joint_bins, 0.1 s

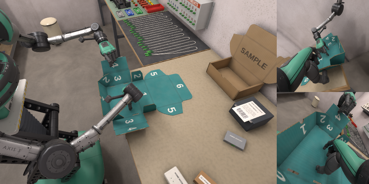R joints 45 21 -49 73 73 -70 -58, 498 -28 16, 1 0 -100, 4 100 0, 44, tips 14 8 123, 15 89 124, 6 44 74, -10 40 65, -22 39 59. L joints 20 40 -13 92 99 -77 -71, 457 183 103, 8 -40 -91, -15 90 -40, 28, tips 16 -17 106, 16 -77 107, 6 -44 75, -9 -40 66, -21 -39 60. Torso joints 340. Base. Camera 419 -531 693, 17 62 -76, 95 -30 -4

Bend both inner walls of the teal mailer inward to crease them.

130 129 129 133 127 126 135 103 128 128 128 128 128 128 128 128 128 128 128 128 128 128 128 128 128 128 128 128 128 128 75 128 128 128 128 128 128 128 128 128 128 128 128 128 128 128 128 128 128 128
